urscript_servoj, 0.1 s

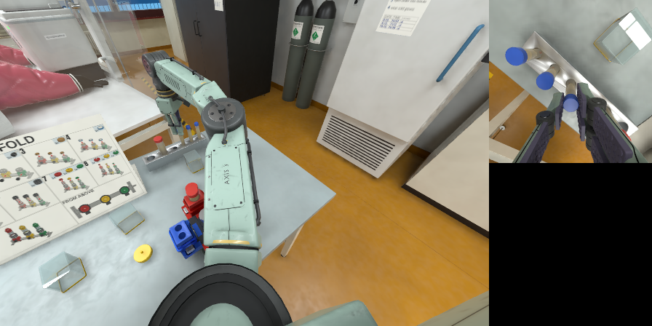R joints 19 104 -94 48 104 -96 -35, 896 61 125, 0 0 -100, -90 44 0, 16. Torso joints 618. Base. Head -17 46. Camera 233 -24 549, 67 -20 -72, -29 -96 0
servoj([0.3370, 1.8212, -1.6477, 0.8389, 1.8101, -1.6828, -0.6134])
rq_move(220)
set_torso([0.618])
set_base([0.000, 0.000, 0.0000])
set_head([-0.2981, 0.8007])

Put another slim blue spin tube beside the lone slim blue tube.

servoj([0.3196, 1.8561, -1.6606, 0.8005, 1.8396, -1.7067, -0.6329])
rq_move(254)
set_base([0.000, 0.000, 0.0001])
set_head([-0.2970, 0.8007])
